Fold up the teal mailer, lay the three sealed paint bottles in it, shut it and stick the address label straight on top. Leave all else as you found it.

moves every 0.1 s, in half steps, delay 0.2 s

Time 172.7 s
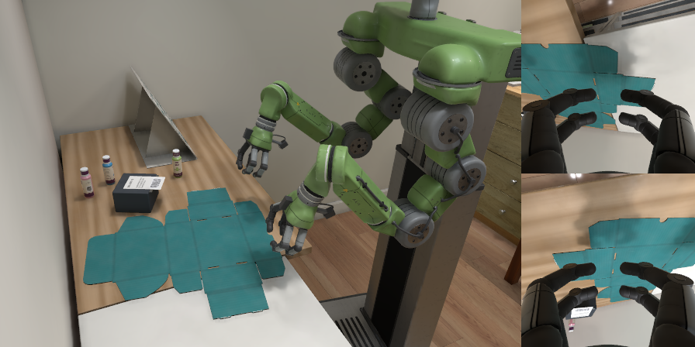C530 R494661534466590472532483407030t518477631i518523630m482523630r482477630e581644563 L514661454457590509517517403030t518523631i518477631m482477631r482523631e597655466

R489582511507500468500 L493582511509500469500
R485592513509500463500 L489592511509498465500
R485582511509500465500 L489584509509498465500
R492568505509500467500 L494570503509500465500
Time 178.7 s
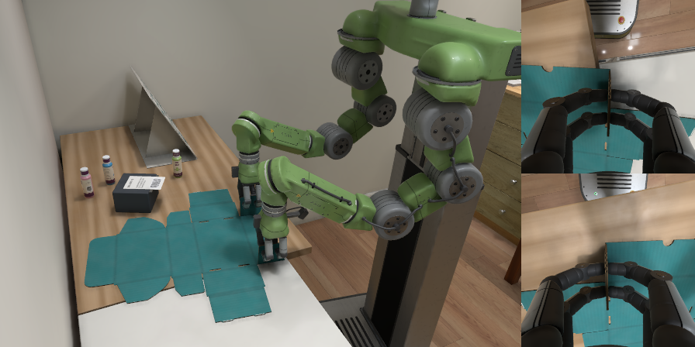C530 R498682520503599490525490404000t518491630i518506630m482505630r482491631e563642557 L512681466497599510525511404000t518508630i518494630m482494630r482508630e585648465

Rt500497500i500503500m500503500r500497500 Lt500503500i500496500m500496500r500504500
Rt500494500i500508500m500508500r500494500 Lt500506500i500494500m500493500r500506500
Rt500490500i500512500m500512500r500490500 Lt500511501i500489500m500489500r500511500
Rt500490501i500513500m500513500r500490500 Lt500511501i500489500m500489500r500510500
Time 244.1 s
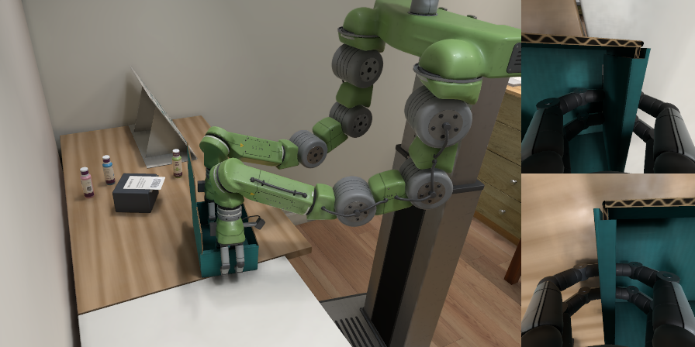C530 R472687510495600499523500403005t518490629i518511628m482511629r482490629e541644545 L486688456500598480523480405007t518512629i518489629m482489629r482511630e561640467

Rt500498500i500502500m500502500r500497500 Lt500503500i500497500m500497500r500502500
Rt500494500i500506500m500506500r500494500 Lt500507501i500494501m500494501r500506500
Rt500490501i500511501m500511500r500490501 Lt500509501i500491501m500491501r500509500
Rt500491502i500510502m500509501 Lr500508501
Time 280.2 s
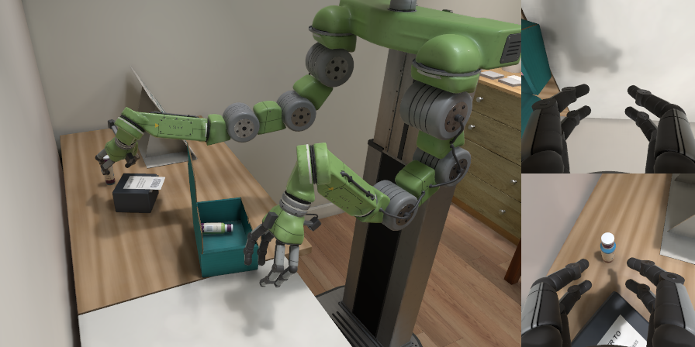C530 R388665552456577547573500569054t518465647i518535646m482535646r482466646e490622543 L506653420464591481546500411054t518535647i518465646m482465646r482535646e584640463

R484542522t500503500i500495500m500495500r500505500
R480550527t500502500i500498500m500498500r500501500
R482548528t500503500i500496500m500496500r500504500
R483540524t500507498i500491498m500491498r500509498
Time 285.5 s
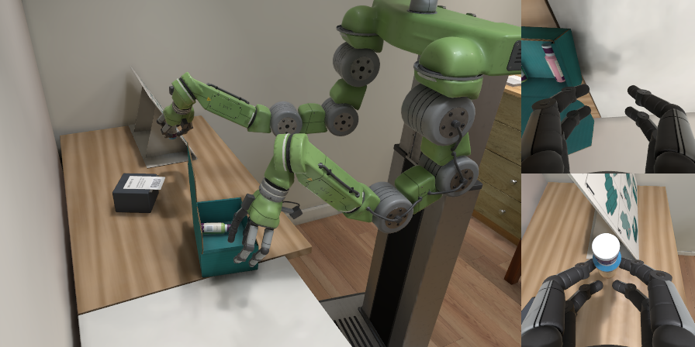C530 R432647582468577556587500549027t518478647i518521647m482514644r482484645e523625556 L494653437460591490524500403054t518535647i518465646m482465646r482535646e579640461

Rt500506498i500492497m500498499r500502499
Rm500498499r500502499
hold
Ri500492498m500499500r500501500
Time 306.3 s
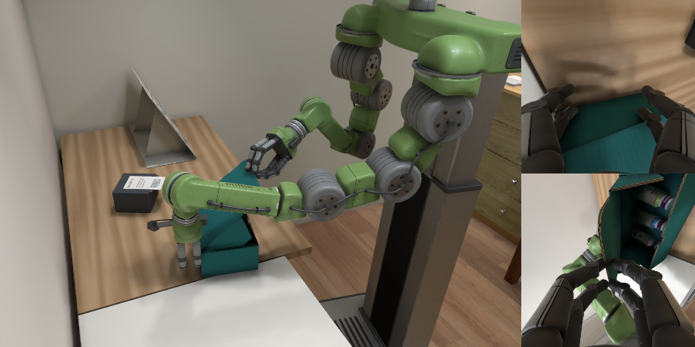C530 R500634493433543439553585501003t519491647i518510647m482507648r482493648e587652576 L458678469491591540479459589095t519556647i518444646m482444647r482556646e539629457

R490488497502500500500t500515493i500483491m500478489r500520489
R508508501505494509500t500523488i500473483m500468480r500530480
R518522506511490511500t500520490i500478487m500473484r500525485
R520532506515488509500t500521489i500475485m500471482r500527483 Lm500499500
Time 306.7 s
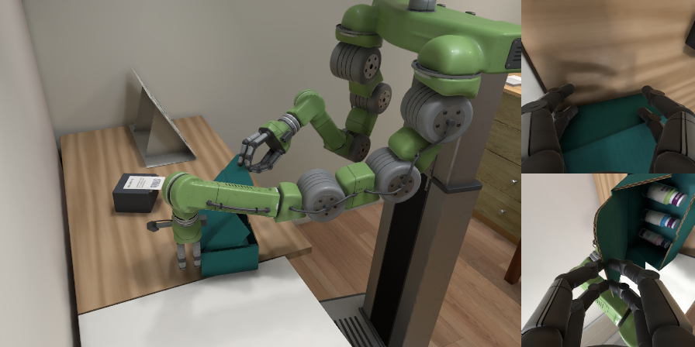C530 R496631492433543439554584500000t519492646i518506646m482505647r482496646e581652570 L458678468491591540479459589095t519556647i518444646m482444647r482556646e539629457

R518538506519488510500t500522487i500472482m500468479r500530480
R510544505521490510500t500522487i500470481m500466478r500532479
R504548502523492510500
R498548500525498510500i500469480
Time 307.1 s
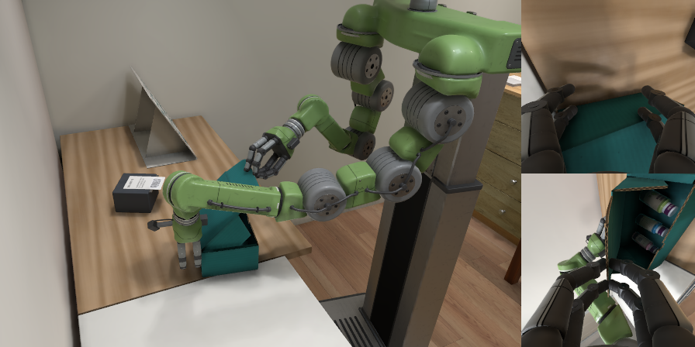C530 R500636493436545438547587514000t519494646i518507646m482505647r482495646e586652574 L458678469491591540480459589095t519556647i518444646m482444647r482556646e539629457

R496540498522514506500
R498528496516530503500
R500520496510536503500i500467478
R500516496508540503500
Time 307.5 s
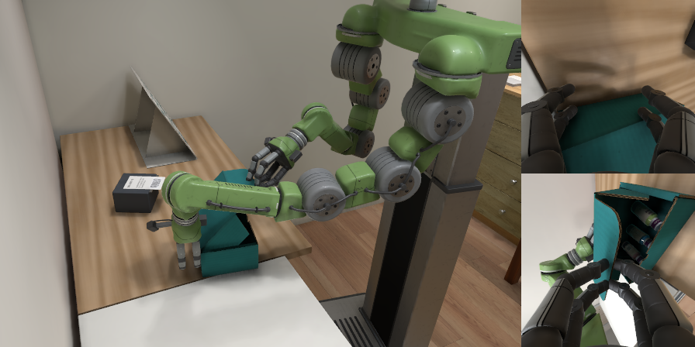C530 R501644493429550450543587525000t519496645i518509648m482506647r482496645e585652578 L458678468491591540479459589095t519556647i518444646m482444647r482556646e539629456

R498516496506542503500
R496518496504542500500t500518490i500465476m500467479
R488524495504534496500 Lr500500501
R483526492505522492500t500516490i500469478r500531479 Lm500501500
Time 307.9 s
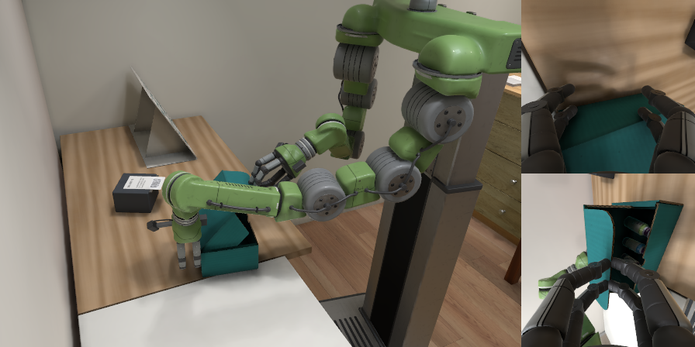C530 R501646493419549468546587517000t519498644i518510649m482504646r482496646e579653575 L458678468491591540479459589095t519556647i518444646m482444647r482556646e539629456

R478526494505510486500t500508495i500478486m500478486r500522487
R478524496504504482500t500494501i500496496m500498496r500501497
R478522496504502478500t500483503i500510500m500512500r500486501
R478520496506500476500t500484503i500511500m500513500r500485501
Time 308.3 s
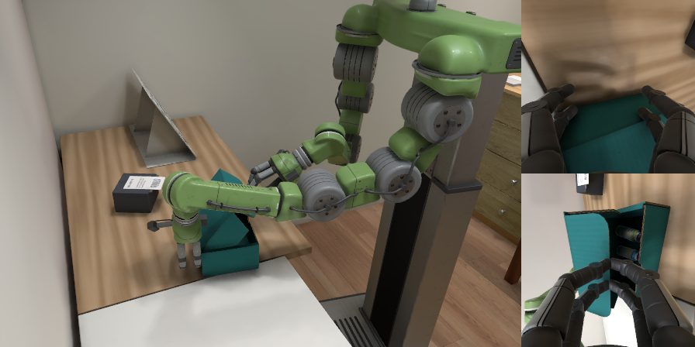C530 R498652492419556481554583513000t519498644i518507646m482505647r482496646e575653567 L458678468491591540479459589095t519556647i518444646m482444646r482556647e539629457

R480518496506500476500 Lr500500499
R484514497506500480500t500495502i500503501m500504501r500493502
R502504500501500494500t500491501i500506500m500506500r500491501
R522492506497500508500t499484501i500510500m500510500r500486500
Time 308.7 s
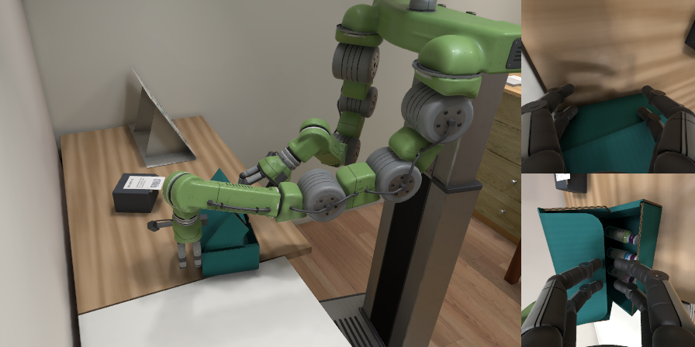C530 R494656491430569483567572516018t519484646i518517646m482517646r482483646e572652560 L458678468491591540479459589095t519556647i518444646m482444647r482556647e539629457

R539474510497500514500t499477500i500516500m500515500r500480500
R545458512497500512500t500474499i500517500m500517500r500475499
R535444509500500498500t500485499r500479498
R518432504505500484500t500499500i500507500r500486498
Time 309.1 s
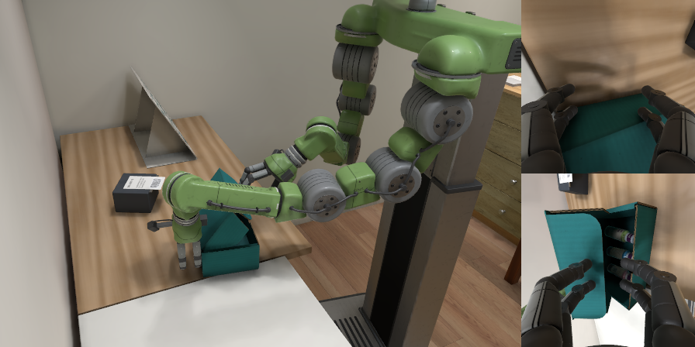C530 R499653492427566482564575515047t518465647i518528646m482528647r482469647e573652562 L458678469491591540479459589095t519556647i518444646m482444647r482556646e539629457

R494424497506500482500t500506501r500502500
R476424494503500486500r500508501
R467440491503500488500t500503500 L502498500
R465460493503500488500r500505501
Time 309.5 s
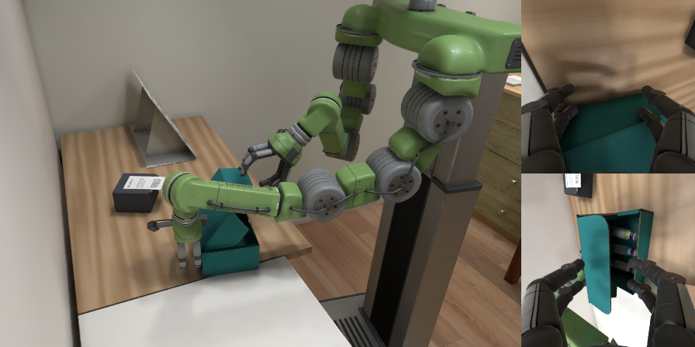C530 R500639492433572484570569517062t518460647i518537646m482538647r482455645e570645556 L458678468491591540479459589095t519556647i518444646m482444647r482556646e539629457

R474478496501500492500
R486488497500500496500
R496494500r500501500
hold
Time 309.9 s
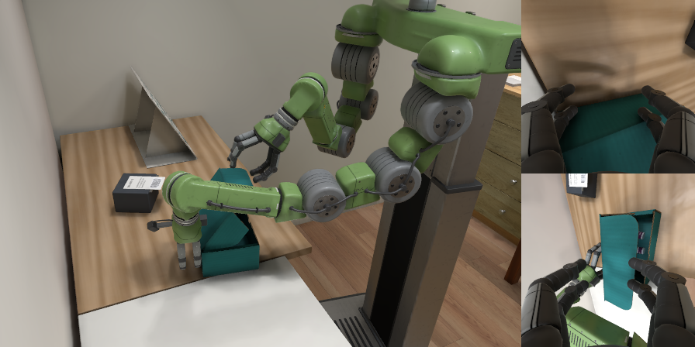C530 R494632491439578485575563518060t518462647i518538646m482538647r482461646e563637547 L458678468491591540479459589095t519556647i518444646m482444647r482556646e539629457

hold
hold
R488514501500500496500
R478528500501498494500e490504499 Le498500500
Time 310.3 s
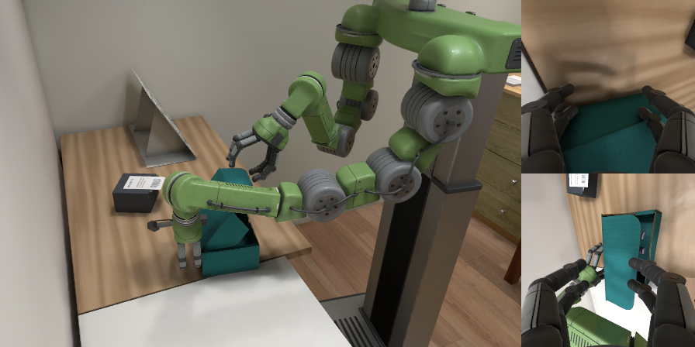C530 R493631491439578486576563518060t518462647i518538646m482538647r482462646e563636546 L458678468491591540479459589095t519556647i518444646m482444647r482556646e539629457

R484534499
R494536499
R494536499500500498500
R488536497503500492500
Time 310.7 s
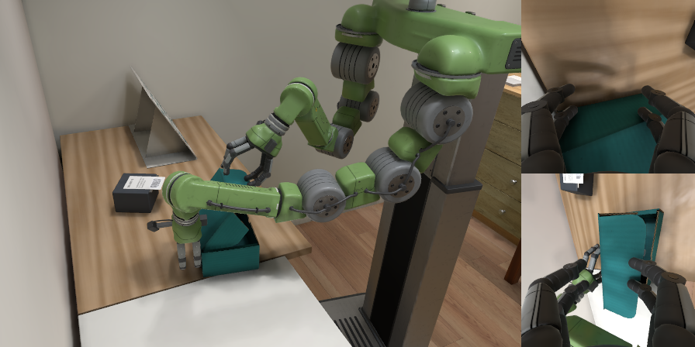C530 R490637490441580485577561519060t518462647i518538646m482538647r482462646e562637546 L458678468491591540479459589095t519556647i518444646m482444647r482556646e539629457

R482536496503500490500
R480536496503500490500t500503500i500498500m500498500r500503500
R492536499i500496500m500496500r500504500
R504534502t500511498i500484497m500484497r500516497
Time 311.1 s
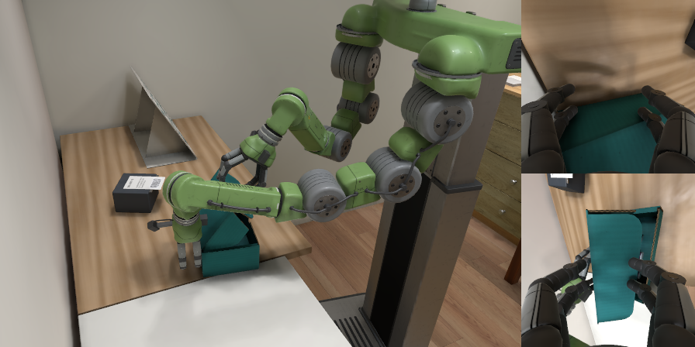C530 R487645490446583487581556520060t518462647i518537646m482537646r482462646e560639546 L458678468491591540479459589095t519556647i518444646m482444647r482556646e539629457

R510534503t500520496i500472493m500472493r500528493
R512534503t500523494i500469490m500469490r500532490
R508534503500500496500t500511497i500484495m500484495r500518495
R504536502501500492500t500503500i500496500m500496500r500508499
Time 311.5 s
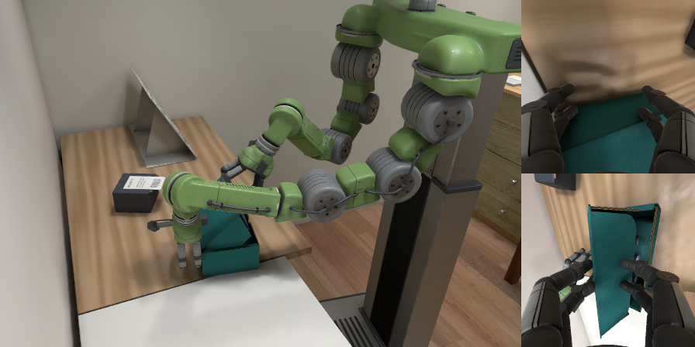C530 R487653490447584487581554520029t518476644i518521643m482521643r482476644e561642547 L458678468491591540479459589095t519556647i518444646m482444647r482556646e539629457

R508534503503500484500t500496502i500504502m500504502r500498502
R512534503508500477500r500495502
R514528503508498473500t500496501i500502500m500502500r500495501
R518522506506500474500t500499500m500499499r500499500
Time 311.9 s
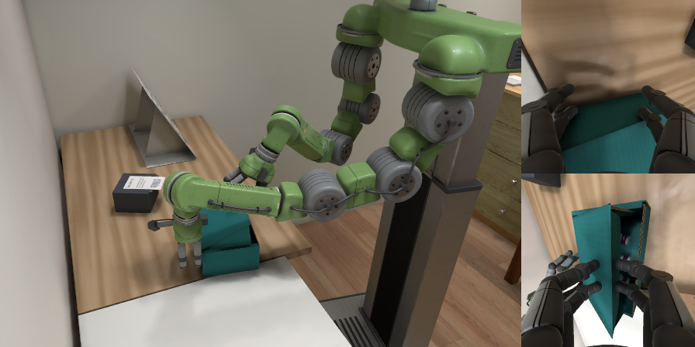C530 R489659490454588488586547521022t518480644i518518643m482518643r482481643e561644548 L458678468491591540479459589095t519556647i518444646m482444647r482556646e539629457

R520524506506500478500t500498500i500498499m500498499r500500501
R520526506505500484500t500497500i500501499m500501499r500499500
R520528506503500490500t500489501i500511501m500511501r500492501
R520528506503500494500t500484501i500517502m500517502r500485501
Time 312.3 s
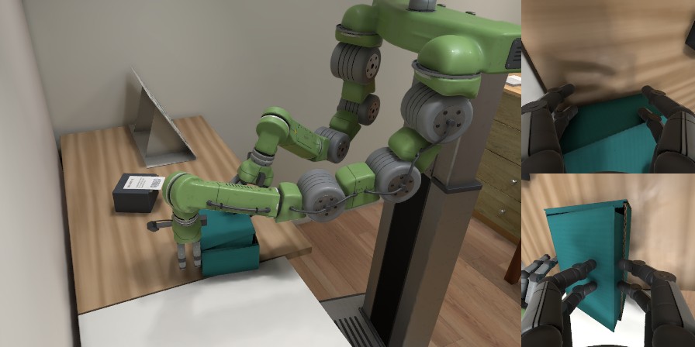C530 R493664491470595492592531523029t518476644i518521643m482521643r482475644e559641546 L458678468491591540479459589095t519556647i518444646m482444647r482556646e539629457

R514528505t500487502i500516503m500516503r500484502
R508526503r500485502
R504524500t500498501i500505501m500505501r500489502
R502522500r500492501
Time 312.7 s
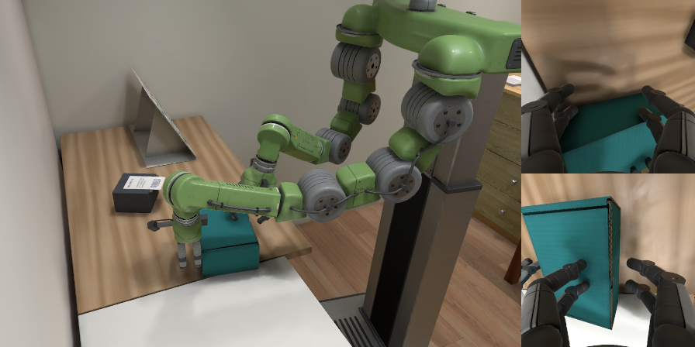C530 R496670492473596493593528523060t518461646i518536646m482536646r482460645e560642547 L458678468491591540479459589095t519556647i518444646m482444647r482556646e539629457

R502518502500500498500r500496501
Ri500501500m500501500r500499501
hold
Rr500504500
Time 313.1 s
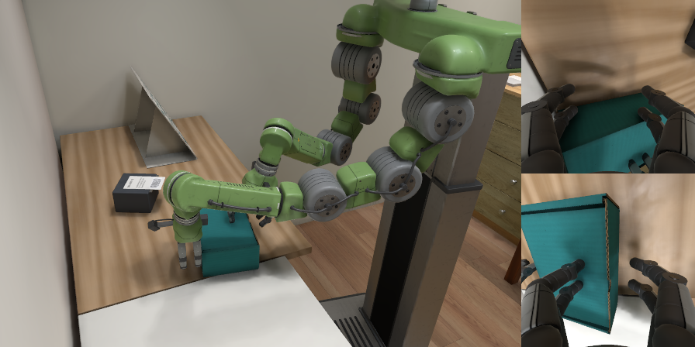C530 R496672492471595493593530523064t518459646i518539646m482539646r482451647e561644548 L458678468491591540479459589095t519556647i518444646m482444647r482556646e539629457

R500510502 L498498500
R500488502 L489484491498498502500
R502460504500500500500r500505499 L480464480498496504500
R501434516494500524500r500505500 L487438471493494509500
R499426532488502545500t500503500i500498500m500498500r500507500 L501418466489492515500t500497500i500503500m500503500r500496500
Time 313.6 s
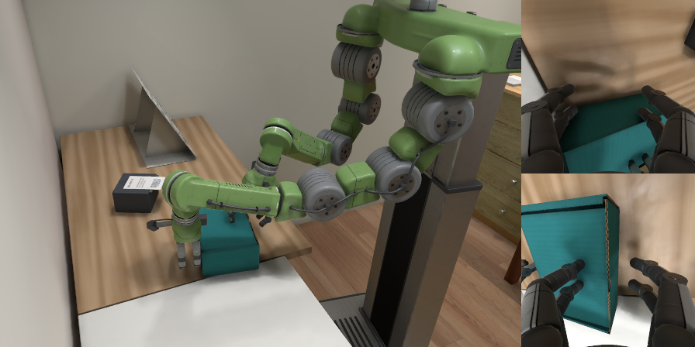C530 R496670492472596493593529523064t518460647i518540646m482539646r482454647e561643548 L456676467490592539479460589095t519556647i518444646m482444647r482556646e538627456

R481438553487506551500t500509500i500492500m500492500r500511500e528518529 L511408467486492517500t500492500i500509500m500509500r500491500e522480496
R454456564490508549500t500512500i500488500m500488500r500512500e538532548 L517414465486494517500t500488500i500513500m500512500r500487500
R429476572492510545500t500512500i500488500m500488500r500512500 L535440451485494513500i500513500m500512500r500487500
R417490571492512541500t500511500i500488500m500489500r500512500 L556466439483494511500t500494500i500512500m500512500r500487500
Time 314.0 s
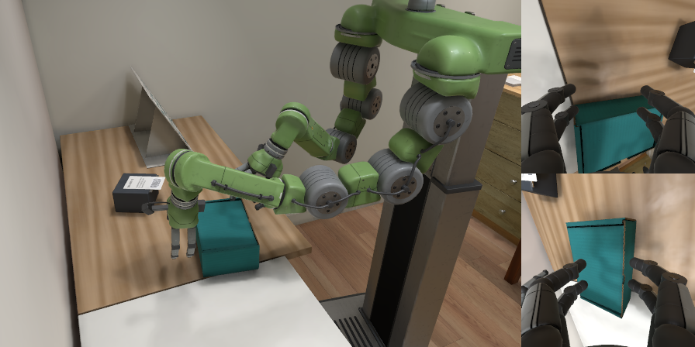C530 R493657498448585488583553518059t518463647i518538646m482538646r482461647e567646555 L455661460479592532478464591090t519553647i518447646m482447647r482553646e541625455

R413498568495512538500t500505500i500495500m500495500r500506500 L570478434483496509500t500496500i500512500m500512500r500488500
R415506569495512538500t500504500i500495500m500495500r500505500 L578484433483498509500t500496500i500512500m500512500r500488500
R414516566497512538500t500503499i500497499r500503499 L584488435483498509500t500494500i500512500m500512500r500488500
R414526562497512538500t500509497i500489497m500489497r500511497 L586492438481496508500t500490500i500510500m500511500r500490500
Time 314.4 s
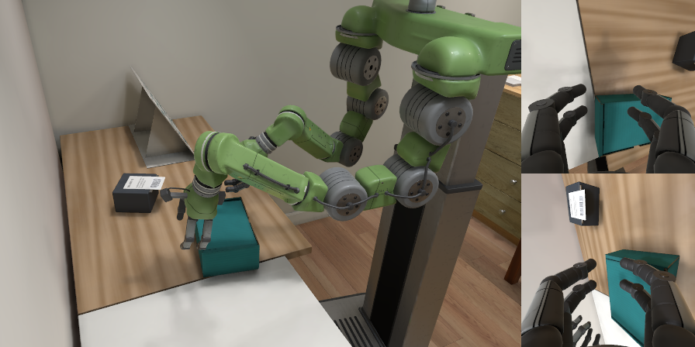C530 R475653514424564489563577509032t518477647i518524646m482525646r482475647e574653563 L466651448469593520477473593065t519543647i518462646m482462647r482537646e552627454

R412538558496512540500t500501500i500499500m500499500r500501500 L584494437479496510500t500488500i500505500m500505500r500495500
R415550555498512540500t500498501r500500501 L577498443477498510500t500488500i500504500m500504500r500497500
R426558543499510536500 L547500466486500505500t500498499i500504499m500505499r500496499
R439560533499508530500 L517502487t500495498i500512497m500512497r500489497
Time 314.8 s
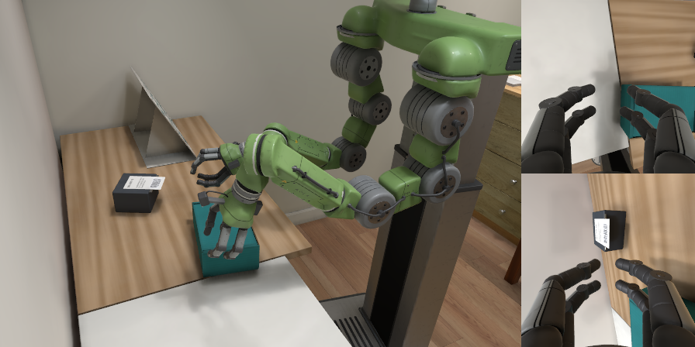C530 R456658527409540495540591502019t518483645i518518645m482518645r482481645e577659564 L483648433460592506476484596042t518533647i518474646m482474647r482525646e568632454

R458546520500506522500 Lt500499500i500500501m500501500r500501500
R477526510501504512500 Lt500493499i500505499m500505499r500495499
R493510505 Lt500501501i500495502m500494502r500505502
R502502502500500502500 Lt500499501m500496501
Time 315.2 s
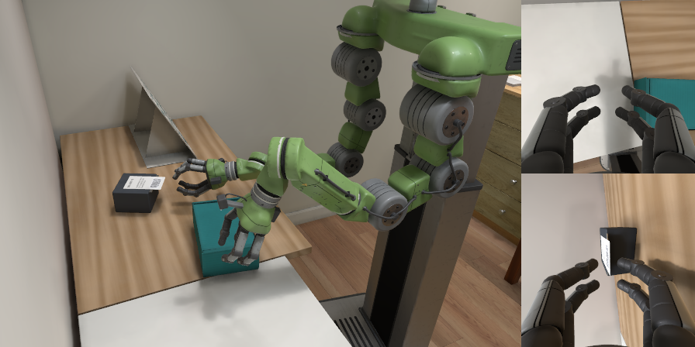C530 R442669535402520500520598500027t518479647i518521646m482521646r482478646e575663563 L489648428458591500477489597028t518526645i518481645m482482645r482519645e573634455

hold
Li500498500
hold
hold
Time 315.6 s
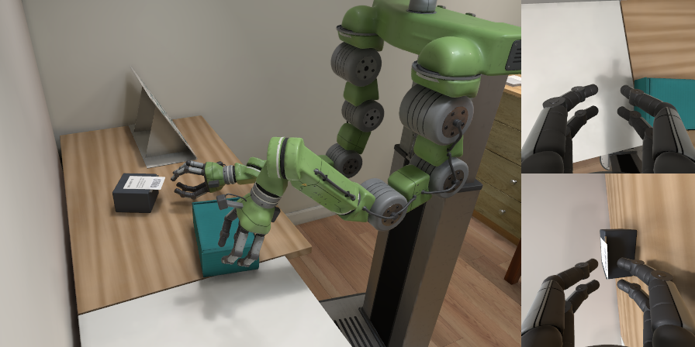C530 R441670535402517501517598500027t518479647i518521646m482521646r482478647e575663563 L490648428459591500477489597031t518524647i518477647m482477646r482523647e573634455

R500498500 L500500500
R500498500
hold
hold
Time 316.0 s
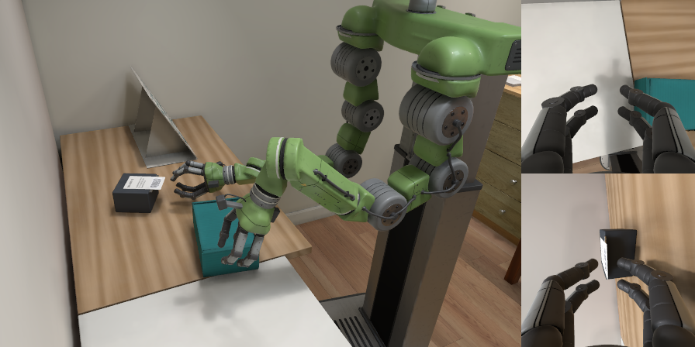C530 R441670535402517501517598500027t518479647i518521646m482521646r482478647e574663563 L489649428459591500477489597031t518524647i518476647m482477646r482524647e573634455

R480502502t500501500i500499500m500499500r500502500
R460506502t500504499i500496499m500495499r500505499
R454508502t500502500i500499500m500498500r500502500
R460508502t500504500i500496500m500496500r500504500
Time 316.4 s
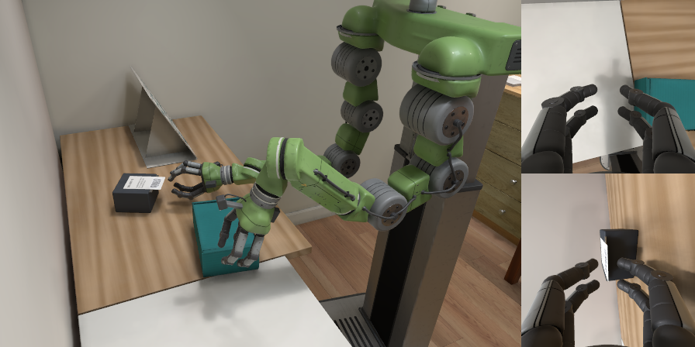C530 R437671535401517501517599500026t518479647i518521646m482521646r482479646e573663562 L489648428459591500477489597031t518524647i518476647m482477646r482524647e573634455

R470502501t500501501i500500501m500500501r500500501
R478498500t500503499i500495499m500495499r500505499
R490498501t500501500i500499500m500499500r500502500
Rt500503499i500497499m500497499r500504499
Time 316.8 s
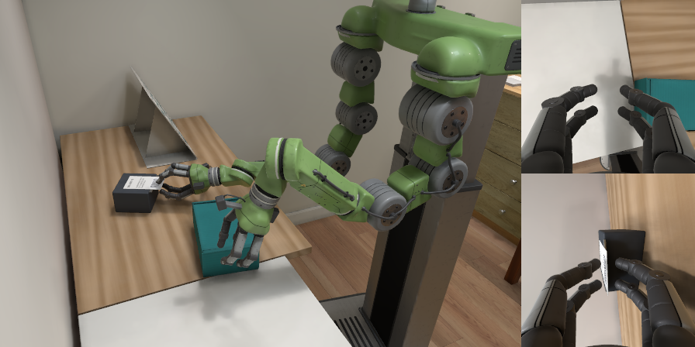C530 R429672536402517501517598500020t518482647i518518646m482518646r482482647e565663559 L489649428459591500477489597031t518524647i518476647m482477646r482524647e573634455

Rt500505499i500494498m500494498r500507498
Rt500503501i500497501m500497501r500502501
Rt500503501i500498501m500498501r500503501
Rt500503501i500498502m500498502r500502502
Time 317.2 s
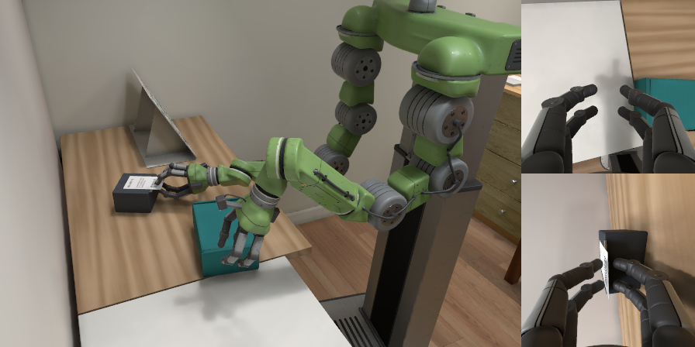C530 R428672536402517501517598500012t518487646i518514645m482513645r482488645e563663559 L489649428459591500477489597031t518524647i518476647m482477646r482524647e573634455

Rt500505500i500496500m500496500r500505500
Rt500505500i500495500m500495500r500506500
Rt500505500i500495500m500494500r500506500
Rt501500500i500495500m500495500r500501500
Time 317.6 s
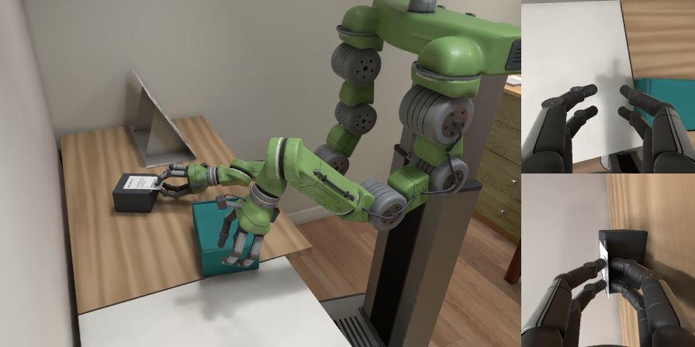C530 R428672536402517501517598500005t518491647i518511647m482511647r482490647e563663559 L489649428459591500477489597031t518524647i518476647m482477646r482524647e573634455

Ri500495500m500496500
Rt500505498i500496498m500496498r500507497
Rt500509496i500493496m500493496r500513494
Rt500512495i500489494m500489494r500517492
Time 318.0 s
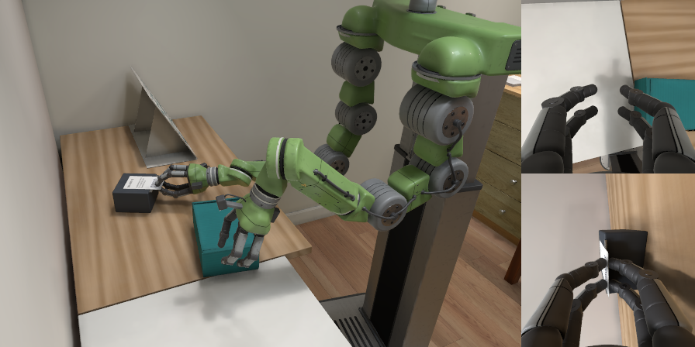C530 R428672536402517501517598500000t519491647i518506647m482506647r482491647e563663559 L489649428459591500477489597031t518524647i518476647m482477646r482524647e573634455

hold
Ri500489494
Rr500514494
hold
R504498500 L499498510
R506486501 L494498548500500496500
R512468501 L488498589501500490500
R520450500 L486498611501500488500
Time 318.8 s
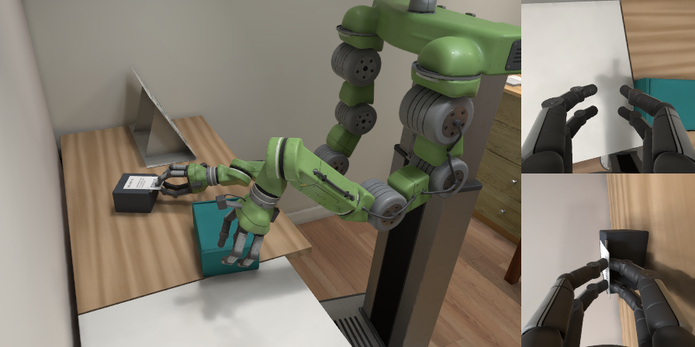C530 R428672536401517501517599500000t519494646i518506646m482506646r482494647e563662559 L489649429459591500477489597031t518524647i518476647m482477646r482524647e573634455

R530440499 L490498614503500488500
R545436494500496502500 L490496612503500488500
R563440488500492502500 L488498609503502488500
R584450482500488502500 L486498609503502486500
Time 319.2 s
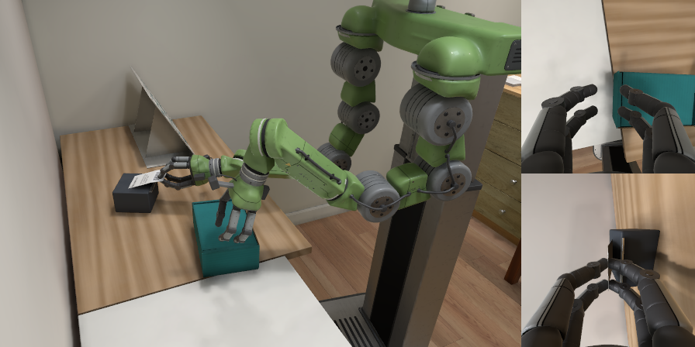C530 R432663535402517501517598500000t519495646i518506645m482506646r482494647e566662560 L486649450466594501476491597031t518524647i518476647m482476646r482524647e571632462

R598464481500488502500 L487498601503502484500
R606472480500488502500 L492498564
R610474480500486502500 L500498522502500498500
R612476480500486504500
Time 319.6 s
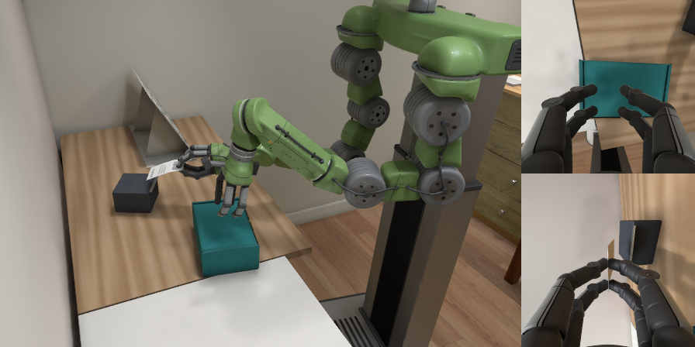C530 R449652532402517494517599501000t519495646i518506645m482506646r482494647e579660565 L483649474477597502475492597031t518524647i518476647m482476646r482524647e564626469

R610480482500486504500t499508496i501489495m501488494r501514493
R602486483500486502500
R590492486500486502500
R561496491500488502500
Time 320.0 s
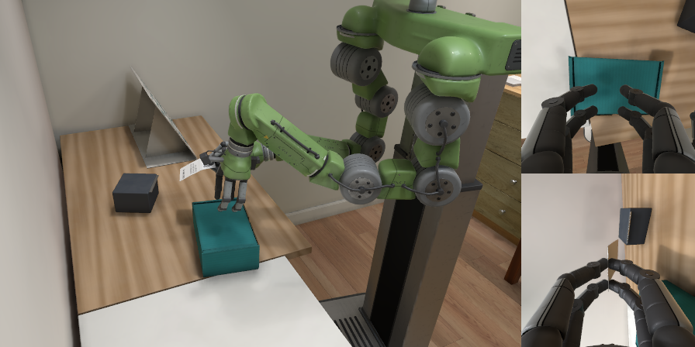C530 R473647528403515484515599502000t519495646i518506645m482506646r482494647e597656577 L483648477478597503475491597031t518524647i518476647m482476646r482524647e563626470

R533496495500492502500
R514498495
hold
hold
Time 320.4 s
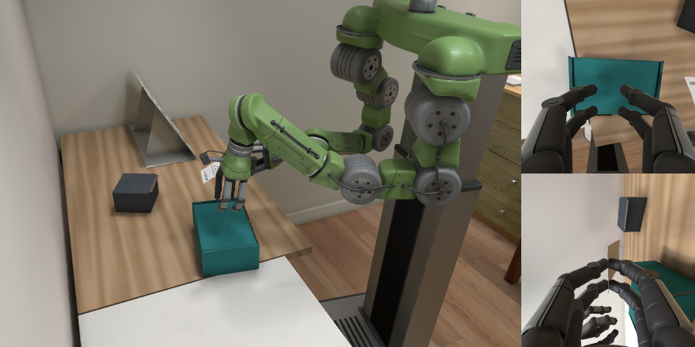C530 R487646525404515476514599504000t518495646i518506645m482506646r482494647e605650589 L483648477478597503475491597031t518524647i518476647m482476646r482524647e563626469

R502500500
hold
hold
R504500500
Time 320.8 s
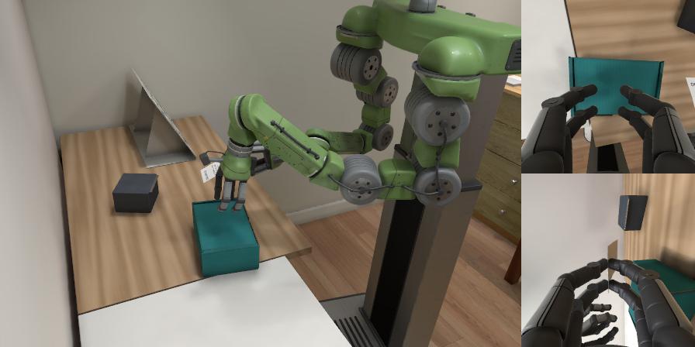C530 R487646525404514476514599504000t518495646i518506645m482506646r482494647e605650589 L483649477478597503475491597031t518524647i518476647m482476646r482524647e563626469

L502498498
R504498498
hold
L504498500
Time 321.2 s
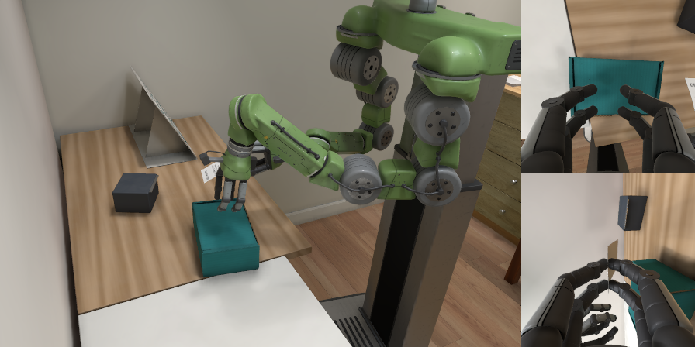C530 R487646525404514476514599504000t518495646i518506645m482506646r482494647e605650589 L483648477478597503475491597031t518524647i518476647m482476646r482524647e563626469

hold
L502498500 B501504500
B504515500
B507530499
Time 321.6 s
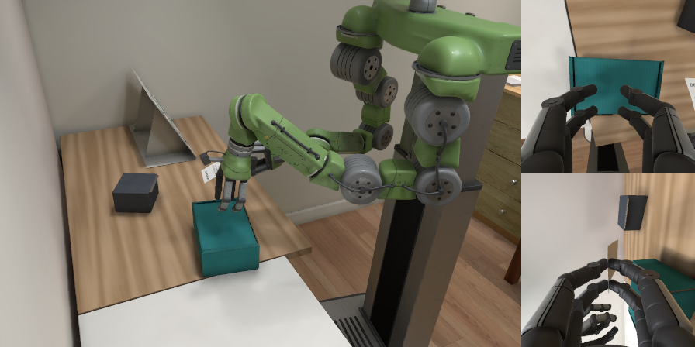C530 R487646525404514476514599504000t518495646i518506645m482506646r482494647e605650589 L483648477478597503475491597031t518524647i518476647m482476646r482524647e563626469

B510543499
B513550499
B513552499
B512548499
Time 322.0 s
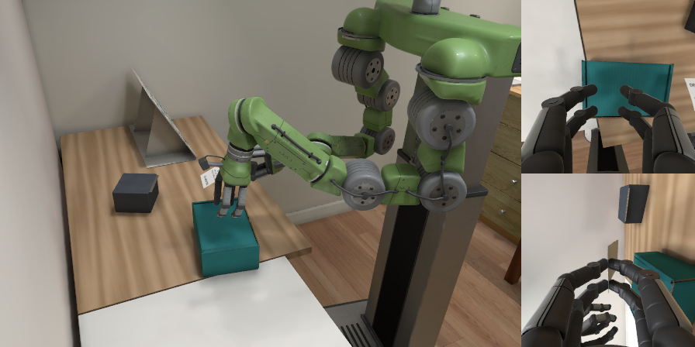C530 R487646515404514476514599503000t518495646i518506645m482506646r482494647e605650578 L483648467478597502476492597031t518524647i518476647m482476646r482524647e564626458

B509537499
Ri501490496m501488494r501514493 B505522500
hold
hold
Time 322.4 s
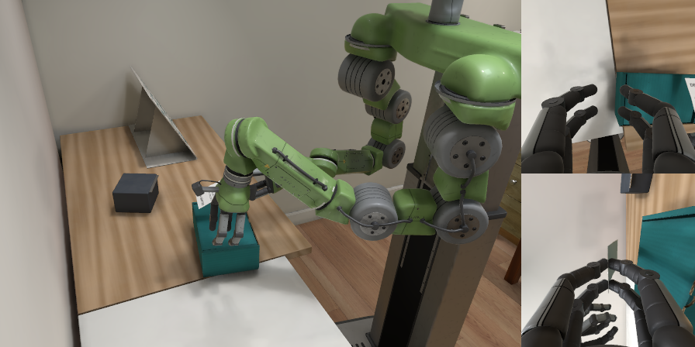C530 R487646491404515476514599504000t518495646i518506645m482506646r482494647e606650556 L483649442478597504476491597031t518524647i518476647m482476646r482524647e563626437

hold
R500500500
hold
hold
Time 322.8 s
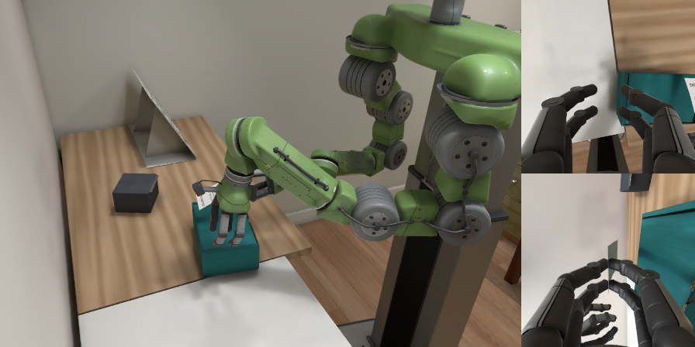C530 R488646492404514476514599503000t518495646i518506646m482506646r482494647e606650555 L483648444478597503476492597031t518524647i518476647m482476646r482524647e564626435

hold
hold
hold
hold
